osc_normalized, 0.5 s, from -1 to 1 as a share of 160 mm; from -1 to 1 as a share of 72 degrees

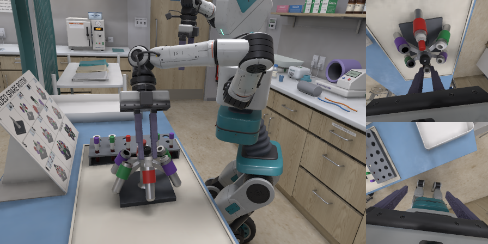R 299 57 281, 0 0 -100, 0 -100 0, 128. L 244 636 142, -25 44 -86, -86 -50 -1, 22. Base. Camera 13 1221 486, 22 -90 -37, -96 -26 6

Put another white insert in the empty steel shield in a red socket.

[0.000, 0.000, 0.000, 0.000, 0.000, 0.000, -1.00, -0.025, 0.042, -0.092, 0.000, 0.000, 0.000, 0.99, 0.000, 0.000, 0.000]
